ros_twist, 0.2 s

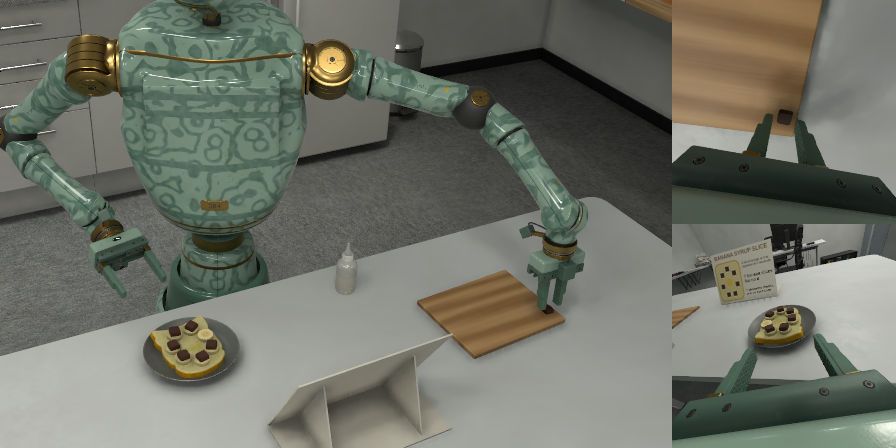R 328 -142 84, 78 55 -31, 58 -82 1, 80. L 345 712 40, 9 2 -100, -35 94 -1, 31. Base. Camera 1758 69 1176, -83 10 -55, 9 99 6

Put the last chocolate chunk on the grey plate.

right_twist: {linear: {x: 0.000, y: 0.000, z: 0.000}, angular: {x: 0.00, y: 0.00, z: 0.00}}
right_gripper: {position: 0.080}
left_twist: {linear: {x: -0.001, y: 0.004, z: -0.055}, angular: {x: 0.00, y: 0.00, z: 0.00}}
left_gripper: {position: 0.031}
cmd_vel: {linear: {x: 0.000, y: 0.000}, angular: {z: 0.00}}
